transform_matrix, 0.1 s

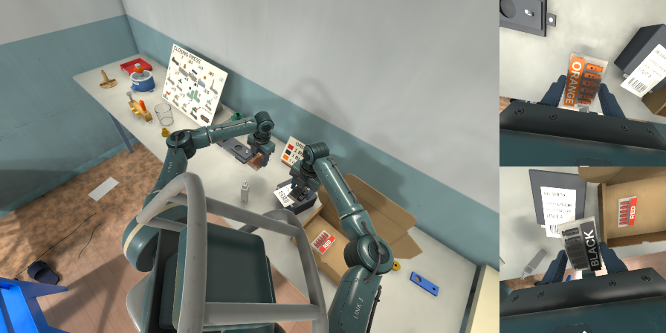R 505 79 226, 0 0 -100, 2 -100 0, 58. L 534 314 186, 0 1 -100, 1 -100 -1, 58. Base. Camera 22 -86 931, 47 42 -78, 70 -72 4
right matrix: 1.000 0.020 0.001 0.505 0.020 -1.000 0.001 0.079 0.001 -0.001 -1.000 0.226; gripper: 0.058
left matrix: 1.000 0.011 -0.003 0.534 0.011 -1.000 0.008 0.314 -0.003 -0.008 -1.000 0.186; gripper: 0.058
base: 0.000 0.000 0.000

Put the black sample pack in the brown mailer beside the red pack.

right matrix: 1.000 0.020 0.001 0.505 0.020 -1.000 0.000 0.080 0.001 0.000 -1.000 0.227; gripper: 0.056
left matrix: 1.000 0.011 -0.002 0.534 0.011 -1.000 0.007 0.315 -0.002 -0.007 -1.000 0.186; gripper: 0.055
base: -0.006 -0.024 -0.018
